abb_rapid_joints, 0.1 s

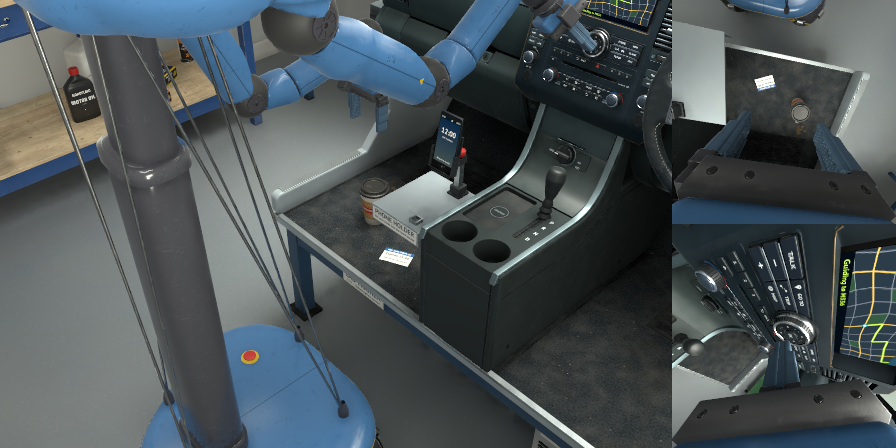R joints -5 47 73 -30 -85 106, 781 -265 380, 54 -45 -71, 74 -14 65, 0. L joints -8 16 90 0 -107 8, 527 151 131, 0 0 -100, 0 100 0, 88. Torso joints 652. Base. Camera -523 -1055 1051, 48 62 -61, 77 -64 -5
T_ROB_R: MoveAbsJ [-5.1,46.5,73.1,-30.1,-85.4,106.5], vmax, fine, tool0;
T_ROB_R: g_MoveTo 0.0;
T_ROB_L: MoveAbsJ [-8.3,16.4,90.3,0.0,-106.9,8.0], vmax, fine, tool0;
T_ROB_L: g_MoveTo 87.6;
Set_torso [652.3];
Set_base [0.0,0.0,0.0];

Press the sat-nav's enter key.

T_ROB_R: MoveAbsJ [-5.1,44.7,77.5,-30.1,-87.6,105.3], vmax, fine, tool0;
T_ROB_R: g_MoveTo 15.0;
T_ROB_L: MoveAbsJ [-8.3,16.3,90.4,0.0,-107.0,8.0], vmax, fine, tool0;
Set_base [-0.1,0.0,0.0];
